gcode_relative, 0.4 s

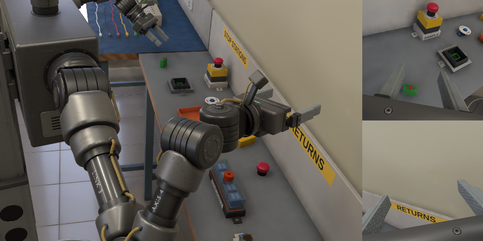R 460 -458 1258, 96 26 -7, 27 -95 17, 110. L 561 474 983, 54 -63 -56, -76 -65 -1, 52. Camera -95 -1065 1724, 37 74 -56, 91 -41 6

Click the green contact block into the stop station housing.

T1 G91 G1 X-0.2 Y-0.3 Z0.0
T2 G91 G1 X9.6 Y7.7 Z-36.7 A3.6 B3.1 C-2.0 S51.8
